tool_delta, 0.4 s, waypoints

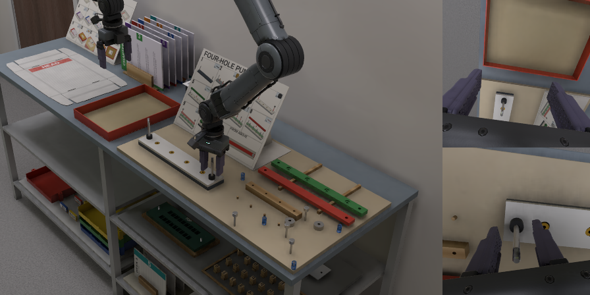R -8 1065 1585, 0 100 0, -86 0 50, 45. L -357 880 1984, 0 100 0, 74 0 67, 94. Base. Camera 1145, 1 53 85, 100 -2 0

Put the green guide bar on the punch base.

R488475415500500482500 L500500500 B500500500
